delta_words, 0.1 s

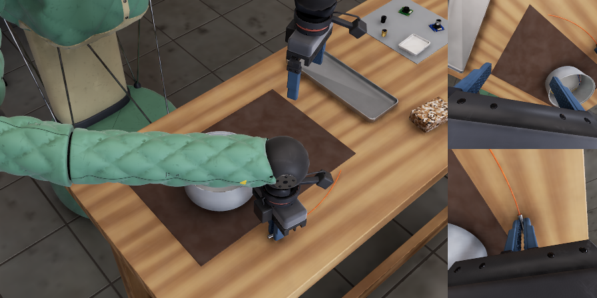R 83 912 569, 0 100 -1, 49 -1 -87, 7. L 150 744 830, 0 100 0, -50 0 -87, 110. Camera 922, -2 76 65, 100 2 0

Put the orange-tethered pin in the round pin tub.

R up 3 tipaway 0 close 7 L right 0 tipaway 0
